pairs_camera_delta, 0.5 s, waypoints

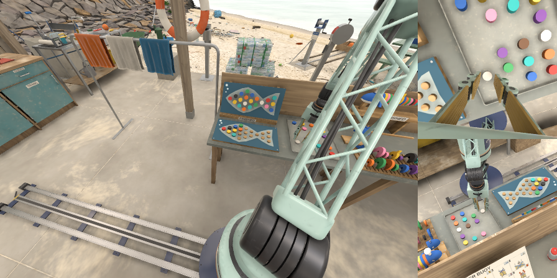R 624 -9 985, 0 68 73, 73 50 -47, 41. Base. Camera 772, 0 -68 -73

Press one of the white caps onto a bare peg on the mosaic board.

position x=+0 y=+15 z=+17 rotation rx=+0.1 ry=+0.1 rz=+0.0 grip=-40 | base forward=+0 left=+0 turn_left=+0.0
